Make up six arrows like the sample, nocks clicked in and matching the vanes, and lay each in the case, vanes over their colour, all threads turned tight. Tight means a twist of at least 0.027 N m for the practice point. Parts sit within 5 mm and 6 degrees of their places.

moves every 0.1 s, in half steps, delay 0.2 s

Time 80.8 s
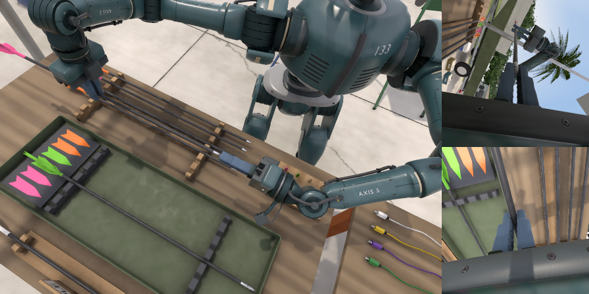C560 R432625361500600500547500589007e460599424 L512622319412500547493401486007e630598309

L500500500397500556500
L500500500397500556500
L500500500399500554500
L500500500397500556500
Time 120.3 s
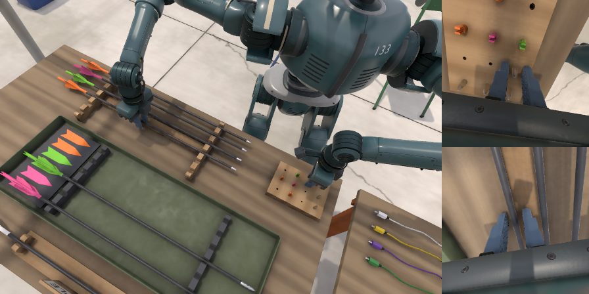C560 R449673375499600500547500588022e468595443 L586670325500600500547500588020e653587307

hold
hold
hold
hold
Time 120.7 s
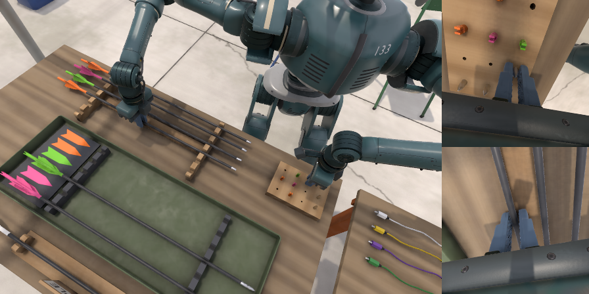C560 R449673375499600500547500588008e468595443 L586670325500600500547500588008e653588307

hold
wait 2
R500492500 L500492500
R500482500 L500482500
R500466500 L500470500
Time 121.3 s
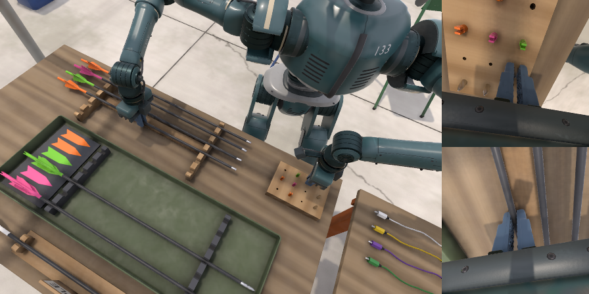C560 R449673375500600500547500588007e468595443 L586670325500600500547500588007e653588307

R498452498e505506507 L498460500502496502500
R489442492e498510500 L486458498507488509500
R481434485 L473460496513478516500e510452511
R475434480 L463466494517468520500e491408522
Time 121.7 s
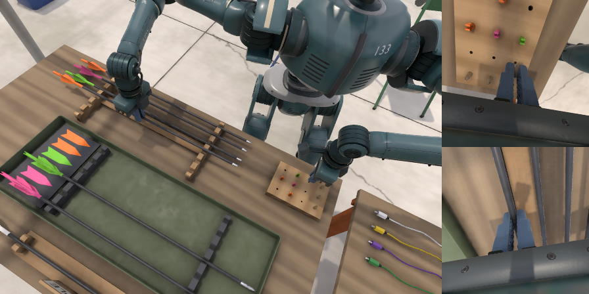C560 R449664374499600500547500588007e469596445 L585663325499600501544500590007e655584308

R473438480 L456472492520462523500e484402529
R470438478 L452472491522460527500e491434524
R466426473500498500500 L444468488531454530500e506474511
R461416470 L435464488539448532500e510498502
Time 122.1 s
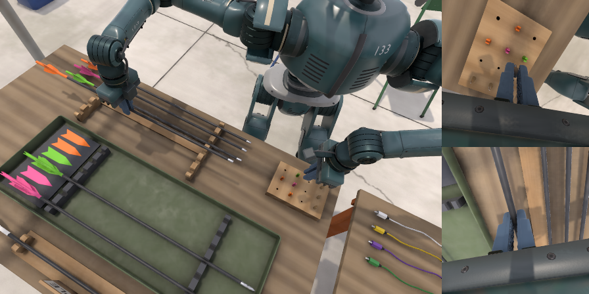C560 R443650370500600500547500588007e467597442 L576656323481597512521493597007e654569312

R461416470 L433462486547446531500e510508497
R466424473 L433460486551448529500e505516493
R475446480 L435460488555454526500e502528490
R484466488 L433458488559456525500e498536486
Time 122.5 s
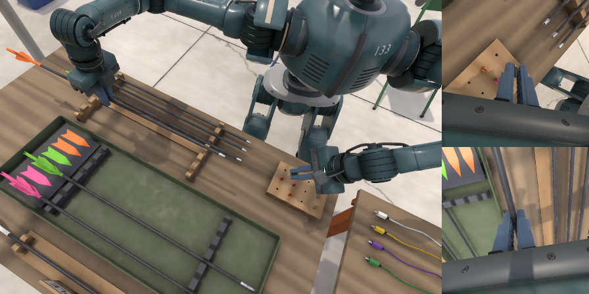C560 R435632364500600500546500589007e463596432 L562647320452583527488463592007e655566313

R493484495500500500500 L433456486562460523500e494542485
R498496498 L435454486566464522500e489550483
L437454487570470520500e485558484
L439454485571474517500e478562485
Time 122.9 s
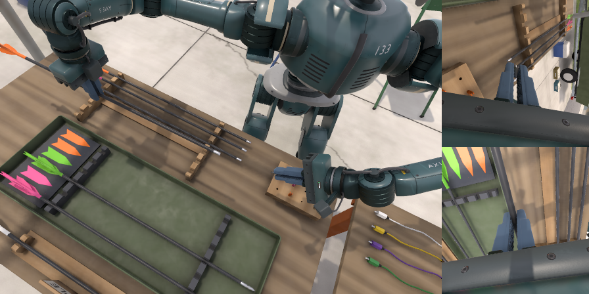C560 R432625361500600500546500589007e461596426 L548638317428557539472424559007e654573310

L439454485573480517500e470562488
L439454485571484517500e460558492
L442460491563490515500e457550496
L445468498550494511500e453544499
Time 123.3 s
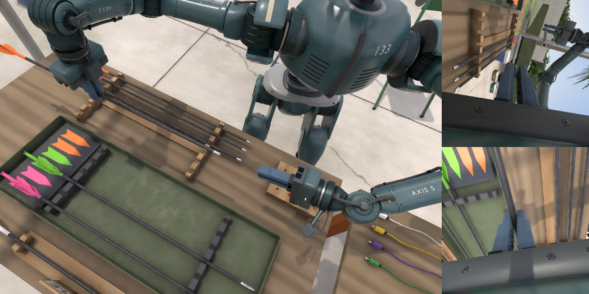C560 R432625361500600500546500589007e461596426 L534628313414522547478403505007e649586307

L447482510531496507500e454526503
L452492517513498504500e454506505
L466498515
L479500511
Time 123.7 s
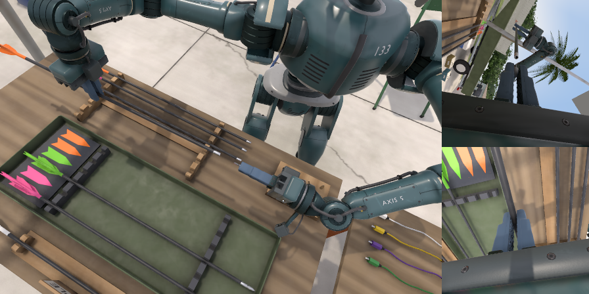C560 R432625361500600500546500589007e461596425 L522623314412500547485405473007e639594307

hold
hold
L500500500
hold
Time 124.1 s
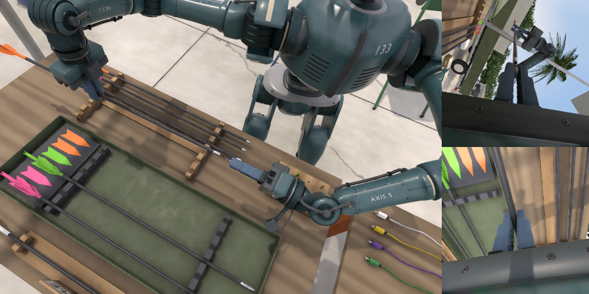C560 R432625361500600500546500589007e461595426 L518622316411500546486405473007e634594308

hold
L498500502
L495500505
L493500507
L493500505
L495498505
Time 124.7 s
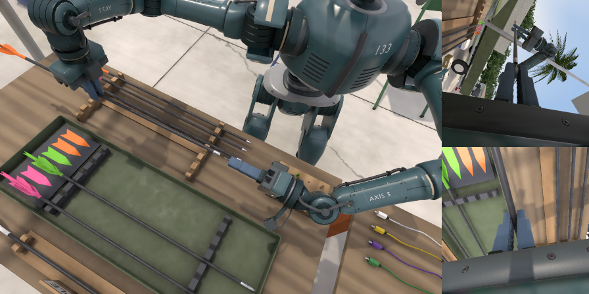C560 R432625361500600500546500589007e461595426 L517622316411500547486405473007e634594308

L495498505
L493500505
L491500505
L491500505
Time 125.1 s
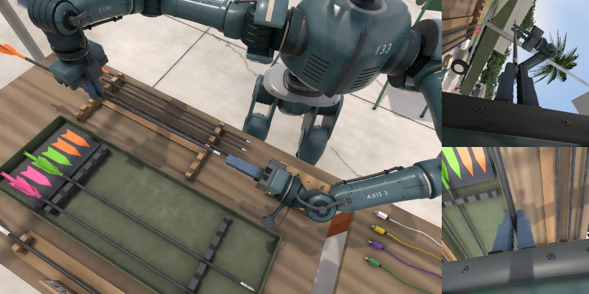C560 R432625361500600500546500589007e461595426 L516622318411500547486405473007e633595308

L491500505
L492500503
L492500503
L492500503
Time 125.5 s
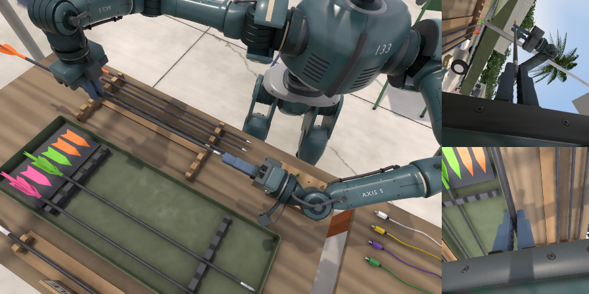C560 R432625361500600500546500589007e461595426 L513622319411500547486405473007e631595309

L494500503
L496500503
hold
hold
L498498502457500523500
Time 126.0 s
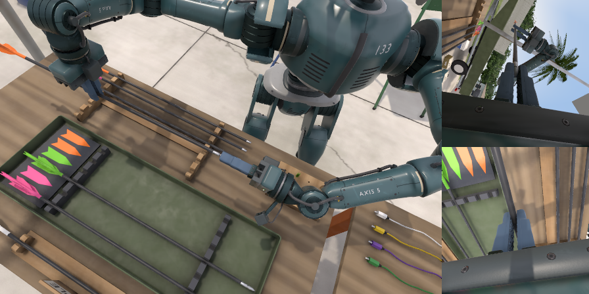C560 R432625361500600500546500589007e461595426 L512622319411500546486405473007e630595309

L498498502414500547500
L498500502399500556500
L498500502397500556500
L498500502397500554500
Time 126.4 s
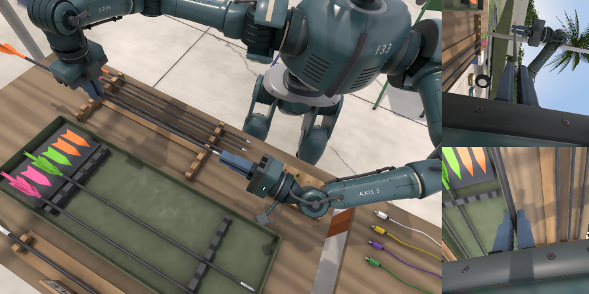C560 R432625362500600500546500589007e461595426 L512622319411500546508401514007e631598309

L498500502395500556500
L498500502395500556500
L498500500395500556500
L498500500395500556500
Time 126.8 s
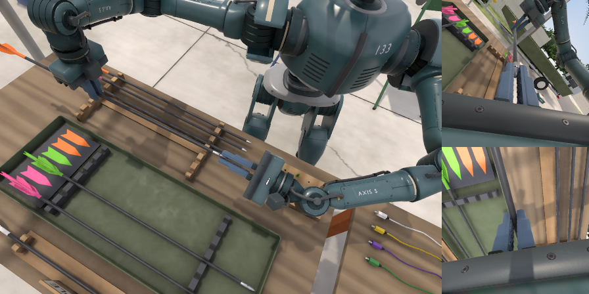C560 R431625362500600500547500588007e461595426 L512622319411500546540451577007e633606309

L498500500395500556500
L500500502397500556500
L500500502395500556500
L498500500397500556500
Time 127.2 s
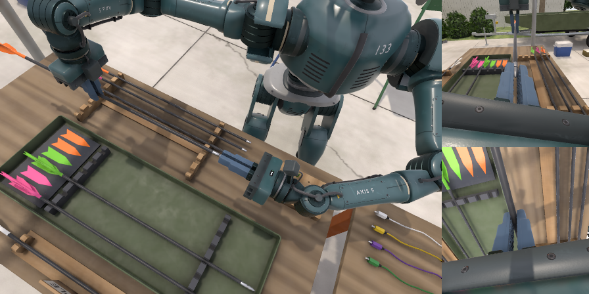C560 R432625361500600500547500588007e461595426 L512622319411500546543538582007e634614310

L498500500399500554500
L498500500397500556500
L498500502397500556500
L498500502397500556500
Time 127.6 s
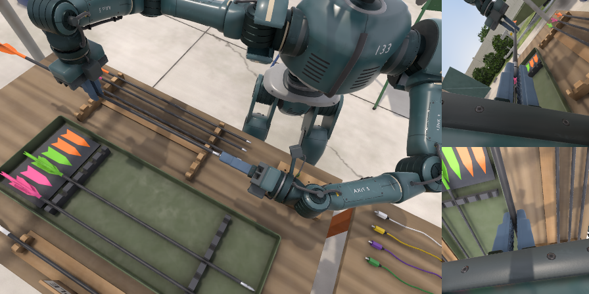C560 R432625361500600500547500588007e461595426 L512622319411500546513596525007e634622313

L498498502397500556500
L498500500397500556500e492524511
L498500500397500556500
L498498502397500556500
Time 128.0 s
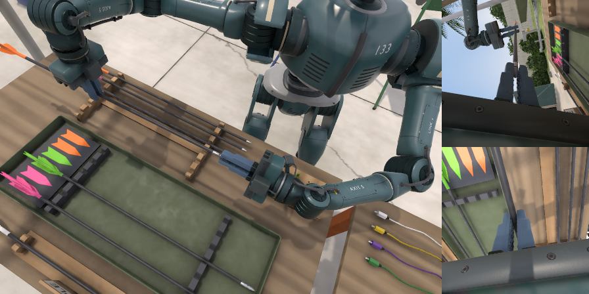C560 R432625361500600500547500588007e461595426 L512622319411500546473582449007e632629316

L498498502397500556500
L498500502397500556500
L498500500397500556500
L498500502399500554500
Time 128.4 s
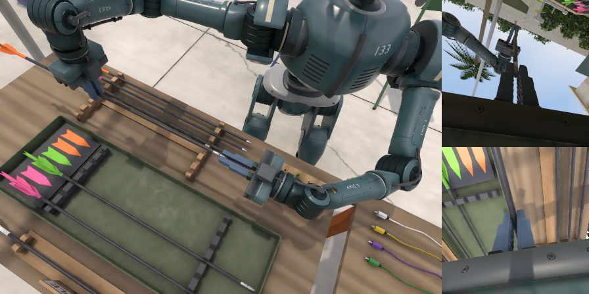C560 R432625361500600500547500588007e461596426 L512622319411500546454505411007e630635319

L498500502399500554500
L498500502397500556500
L498500502397500556500
L498500502397500556500
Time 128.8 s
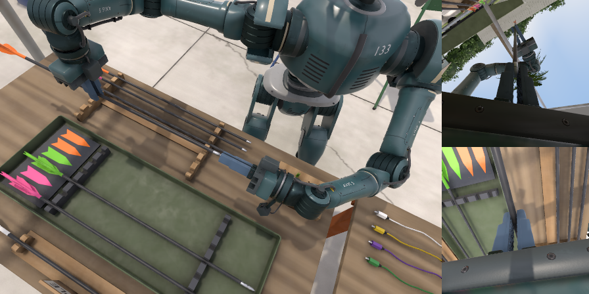C560 R432625361500600500546500589007e461596426 L512622319411500546469426441007e628640323

L498498502405500551510
L498498502440500531508
L500500500479500511500
hold
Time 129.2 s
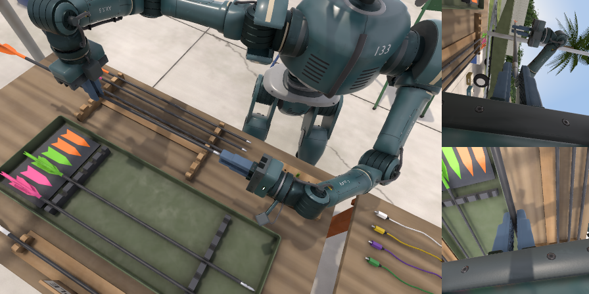C560 R432625361500600500546500589007e461596426 L512622320411500546504400507016e625643327

hold
hold
L500500500545500477500
L500500500588500452500
L500500498601502446500
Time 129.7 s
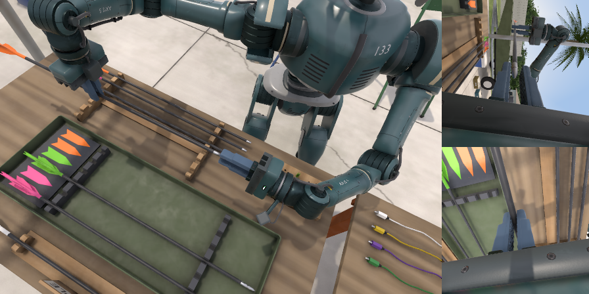C560 R432625361500600500546500589007e461596426 L512622320411500546506401511015e625643327

L500500500603502446500
L500500500603500444500
L502500500603500444500
L502500500605500444500
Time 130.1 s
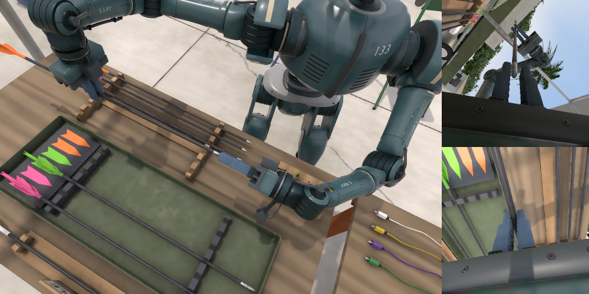C560 R432625361500600500546500589007e461596426 L512622319412500547470423444015e627641324

L500500500605500444500e515474479
L500498500603500446500
L502500500603500444500
L500500500603500444500
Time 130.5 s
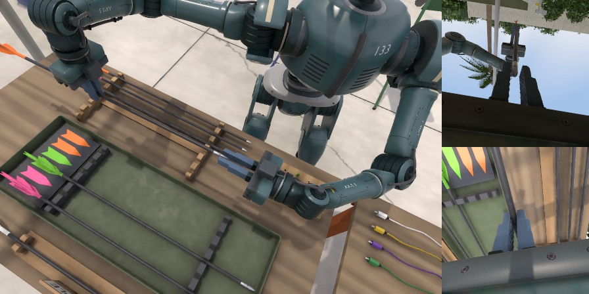C560 R432625361500600500546500589007e461596426 L512622320412500547453502412015e629636320

L500500500603500444500
L500500500603500446500
L500500500601500446500
L500500500601500444500
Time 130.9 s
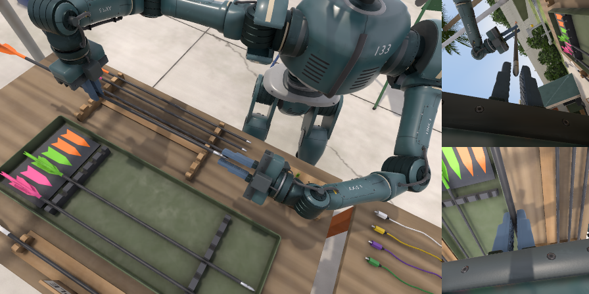C560 R432625361500600500546500589007e461596426 L512622319412500547472580447015e632630316

L502500500603500444500
L500500500603500446500
L500500500603500446500
L500500498603500444500
